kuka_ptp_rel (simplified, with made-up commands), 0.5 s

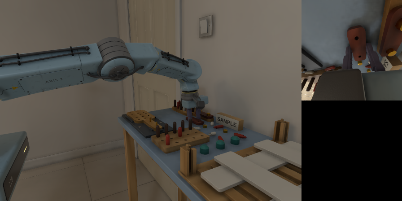R joints 6 78 45 38 -72 84 -94, 785 72 15, 7 -1 -100, 100 2 7, 31. Torso joints 500. Base. Camera 342 -554 278, 38 90 -23, 92 -40 -4

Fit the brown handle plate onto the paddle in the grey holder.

PTP_REL {A1 7.68, A2 -11.11, A3 4.22, A4 23.45, A5 -0.79, A6 -5.38, A7 12.93}
GRIP(1.3)
SET_torso({t1 -1.1})
